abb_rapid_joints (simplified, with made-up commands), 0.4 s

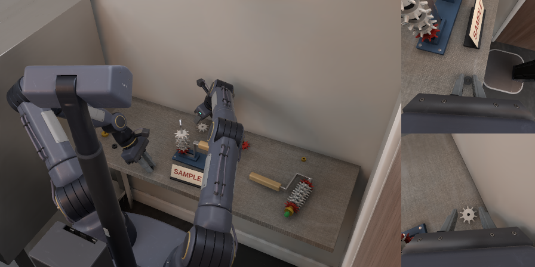R joints -21 82 1 30 4 56 125, 681 142 58, 16 47 -87, 95 -31 0, 50. L joints 52 40 38 116 -25 32 99, 400 214 15, 8 -50 -86, -99 -16 0, 19. Torso joints 511. Base. Camera -430 -478 1192, 63 36 -69, 46 -89 -4
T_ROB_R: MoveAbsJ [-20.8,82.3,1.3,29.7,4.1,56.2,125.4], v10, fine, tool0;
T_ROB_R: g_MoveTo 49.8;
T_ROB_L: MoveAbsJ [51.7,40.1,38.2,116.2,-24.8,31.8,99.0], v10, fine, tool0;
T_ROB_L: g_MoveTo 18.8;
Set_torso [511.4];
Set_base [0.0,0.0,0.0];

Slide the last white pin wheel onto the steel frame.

T_ROB_R: MoveAbsJ [-20.8,82.2,1.3,29.8,4.1,56.1,125.4], v10, fine, tool0;
T_ROB_L: MoveAbsJ [52.2,36.5,41.3,116.0,-21.4,35.4,98.6], v80, fine, tool0;
T_ROB_L: g_MoveTo 0.5;
Set_base [0.0,-0.1,0.0];
